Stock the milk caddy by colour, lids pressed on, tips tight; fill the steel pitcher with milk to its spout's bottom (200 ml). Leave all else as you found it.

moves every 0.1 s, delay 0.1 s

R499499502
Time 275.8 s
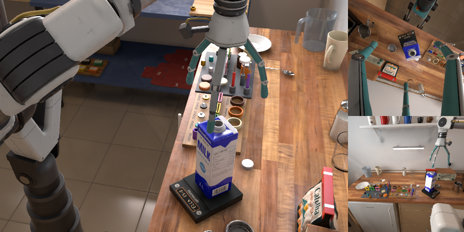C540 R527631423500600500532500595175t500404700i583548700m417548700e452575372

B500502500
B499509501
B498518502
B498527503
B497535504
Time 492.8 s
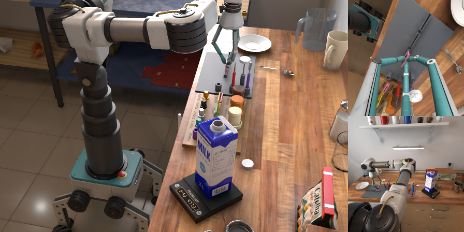C540 R553700572500600500598500478000t500492699i504503699m496503699e510625491

hold
hold
R499490501
R499480501
R499463498
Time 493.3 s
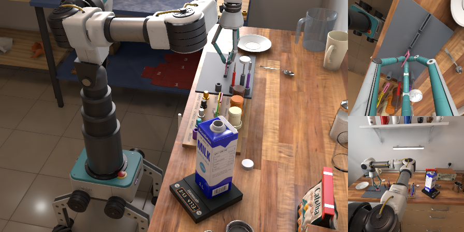C540 R553698572500600500598500478000t500492699i504503699m496503699e510624491

R497453492
R494452476502500500500
R490460459504500499500e474487458
R487477444505500499500e466496444
R485493435506500499500
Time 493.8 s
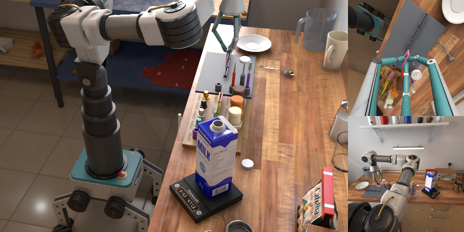C540 R551682561501600503597499478000t500492699i504503699m496503699e502618480

R484504431507500499500
R484510430507500499500
R485514432506500499500
R485518438504500499500
R489521454e463519465
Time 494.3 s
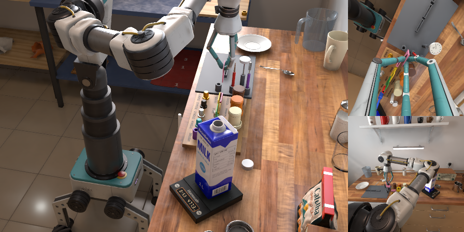C540 R545686534503599513597500478000t500492699i504503699m496503699e483626456

R493522472e475515477
R496516487e487507489
Re494504495
hold
hold
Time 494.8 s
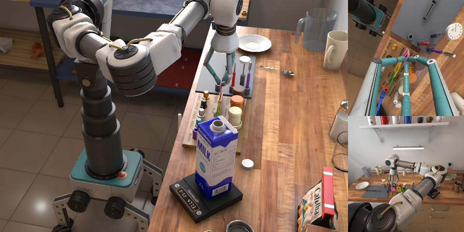C540 R543692527504599513597499478000t500492699i504503699m496503699e477629451

R500499501500500500500
hold
hold
hold
R499499501
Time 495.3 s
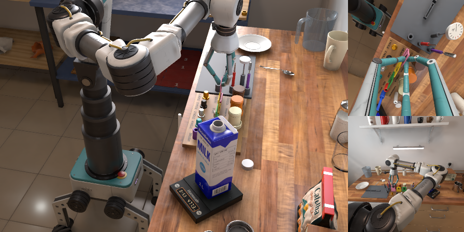C540 R543692527504599513597500478000t500492699i504503699m496503699e477629451

R500500501
R500501501500501501500
R500503500
R500504500
R499505499
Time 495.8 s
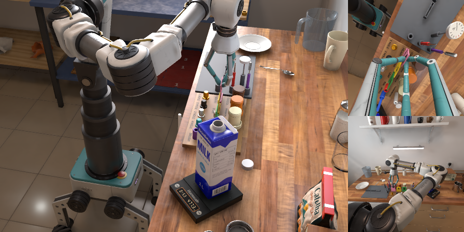C540 R543693526503599513597500477000t500492699i504503699m496503699e477630451

R499505499
R499506501498500500500
R499506503496500501500
R500506505494500501500
R501505507493500501500
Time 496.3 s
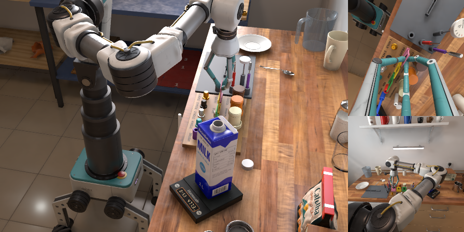C540 R543696526502599510597501477000t500492699i504503699m496503699e479631452

R501504508492500501500
R500505507492500501500
R500505507493500501500
R500506505495500501500
R499505503
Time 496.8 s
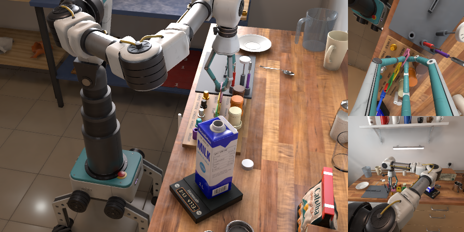C540 R543698528500600501597500477000t500492699i504503699m496503699e485629457

R499504501
R499499501500500500500
hold
hold
hold
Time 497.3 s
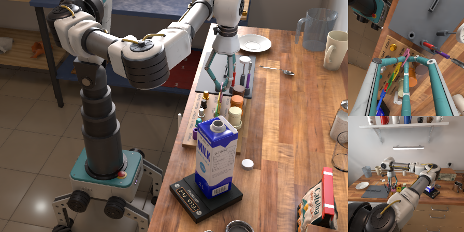C540 R544698528500600500597500477000t500493698i504503699m496503699e485629457

hold
hold
R499498501t500512496i486491493m515491493
Rt500504499i495497498m505497498
Rt500499500i501500500m499500500
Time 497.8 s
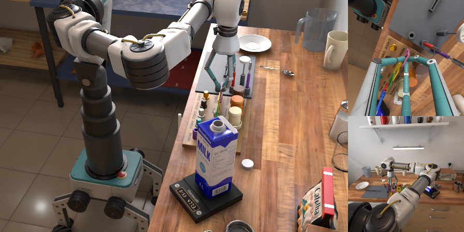C540 R543698528500600500597500477000t500492699i504503699m496504699e485629457

R499498502t500499500i501500500m499501500
Rt500499500i501501500m498501500
Rt500498500i502501500m498501500
Rt500495500i506503500m495502500
Rt500494500i507503500m495502500
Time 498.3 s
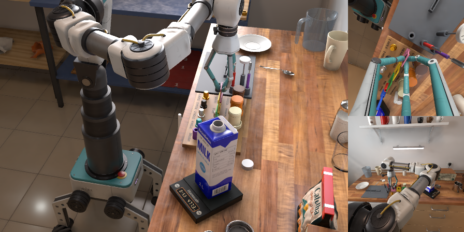C540 R543698528500600500597500477008t500488699i508505699m492506699e485629457

R499498501t500499500i503501500m497501500
R499492501t500495500i505502500m494503500
R499484501t500490500i509505500m490505500
R500469502t500485500i514508500m486507500
R501454504500499500500t500483500i515509500m485508500
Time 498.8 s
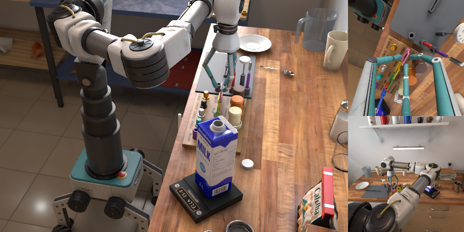C540 R543694528500600500597500477035t500475699i520512699m480512699e485628458

R505443509i512507500m488507500
R509439514500497500500
R516441523500496500500e516468526
R522446530499494500500i501500500e522470534
R529455539499493500500
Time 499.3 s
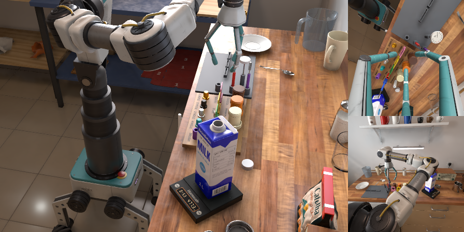C540 R548672533500600500598500481060t500464699i532519699m468518699e490616465

R534466545500492500500
R536486547500492500500
R535506546500492499500
R528528537500493499500
R519543526
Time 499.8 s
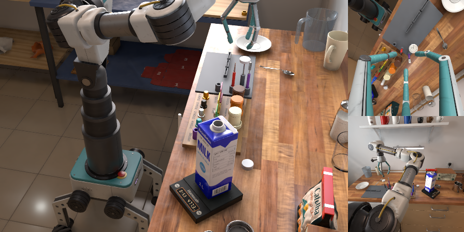C540 R562668550500600500600500491060t500464699i532518699m468518699e503614483

R510544514e510523505
R504537507500499499500e505516500
R501523503e502510498
R499512502
hold
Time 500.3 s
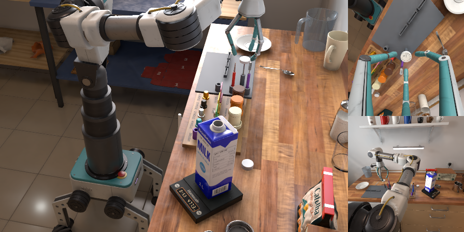C540 R565681553500600500600500494060t500464699i532518699m468518699e505620484

hold
hold
hold
hold
R499504502t500504500i496498500m503498500
